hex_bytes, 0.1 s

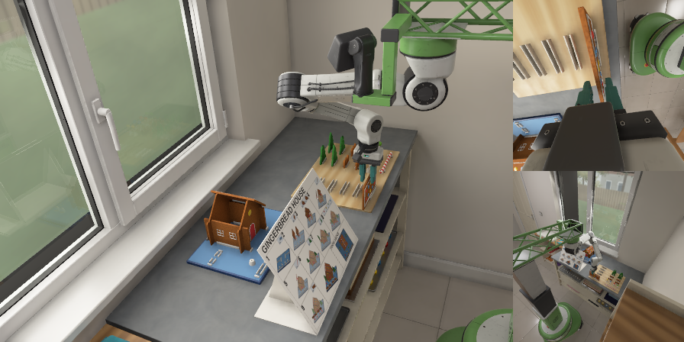R 306 940 1435, 0 100 0, 89 0 -45, 26. Base. Camera 1052, -6 52 85, 99 11 0

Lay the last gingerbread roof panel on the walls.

8007FF80B800800800B90800800800
